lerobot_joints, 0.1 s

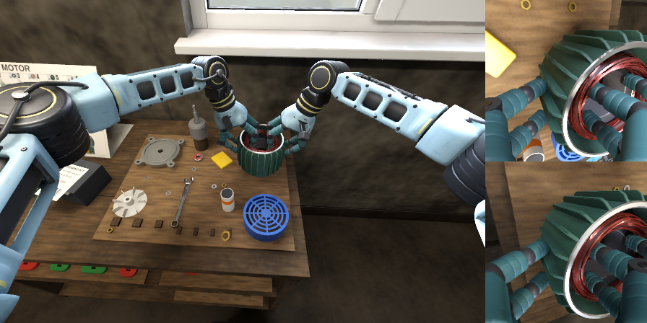R joints 89 24 -90 66 106 -76 -51, 588 -66 135, 0 37 -93, 0 93 37, 32, tips 19 -24 130, 19 24 131, -19 25 131, -19 -25 130. L joints 97 18 -104 62 -62 69 -52, 589 34 136, 0 -36 -93, 0 -93 36, 32, tips 18 23 130, 19 -26 130, -19 -26 130, -19 23 131. Torso joints 622. Base. Head 4 48. Camera 140 5 559, 66 5 -75, 7 -100 0
{"right_j1.pos": 89.2, "right_j2.pos": 24.5, "right_j3.pos": -89.7, "right_j4.pos": 65.5, "right_j5.pos": 105.6, "right_j6.pos": -75.5, "right_j7.pos": -51.2, "right_grip.pos": 28, "right_thumb_x.pos": 18.9, "right_thumb_y.pos": -24.1, "right_thumb_z.pos": 129.9, "right_index_x.pos": 18.6, "right_index_y.pos": 23.9, "right_index_z.pos": 130.7, "right_middle_x.pos": -18.6, "right_middle_y.pos": 24.6, "right_middle_z.pos": 130.8, "right_ring_x.pos": -18.6, "right_ring_y.pos": -24.6, "right_ring_z.pos": 130.4, "left_j1.pos": 97.3, "left_j2.pos": 18.4, "left_j3.pos": -104.0, "left_j4.pos": 62.1, "left_j5.pos": -62.0, "left_j6.pos": 69.0, "left_j7.pos": -52.0, "left_grip.pos": 29, "left_thumb_x.pos": 17.6, "left_thumb_y.pos": 22.7, "left_thumb_z.pos": 129.7, "left_index_x.pos": 18.6, "left_index_y.pos": -25.6, "left_index_z.pos": 130.4, "left_middle_x.pos": -18.6, "left_middle_y.pos": -25.9, "left_middle_z.pos": 130.5, "left_ring_x.pos": -18.6, "left_ring_y.pos": 23.2, "left_ring_z.pos": 130.5, "t1.pos": 621.7, "forward.pos": 0.0, "left.pos": 0.0, "turn_left.pos": 0.0, "pan.pos": 4.2, "tilt.pos": 47.8}

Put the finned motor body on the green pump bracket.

{"right_j1.pos": 93.3, "right_j2.pos": 24.9, "right_j3.pos": -87.2, "right_j4.pos": 69.1, "right_j5.pos": 106.8, "right_j6.pos": -79.2, "right_j7.pos": -46.5, "right_grip.pos": 15, "right_thumb_x.pos": 18.3, "right_thumb_y.pos": 6.6, "right_thumb_z.pos": 115.1, "right_index_x.pos": 18.6, "right_index_y.pos": -20.5, "right_index_z.pos": 102.9, "right_middle_x.pos": -18.6, "right_middle_y.pos": -20.6, "right_middle_z.pos": 102.9, "right_ring_x.pos": -18.6, "right_ring_y.pos": 20.2, "right_ring_z.pos": 102.1, "left_j1.pos": 102.6, "left_j2.pos": 23.7, "left_j3.pos": -102.1, "left_j4.pos": 68.7, "left_j5.pos": -60.5, "left_j6.pos": 72.6, "left_j7.pos": -49.7, "left_grip.pos": 15, "left_thumb_x.pos": 18.4, "left_thumb_y.pos": -6.3, "left_thumb_z.pos": 115.3, "left_index_x.pos": 18.6, "left_index_y.pos": 19.8, "left_index_z.pos": 102.9, "left_middle_x.pos": -18.6, "left_middle_y.pos": 19.8, "left_middle_z.pos": 102.8, "left_ring_x.pos": -18.6, "left_ring_y.pos": -20.0, "left_ring_z.pos": 102.7, "t1.pos": 622.8, "forward.pos": 0.0, "left.pos": -0.1, "turn_left.pos": 0.0, "pan.pos": 4.2, "tilt.pos": 47.8}
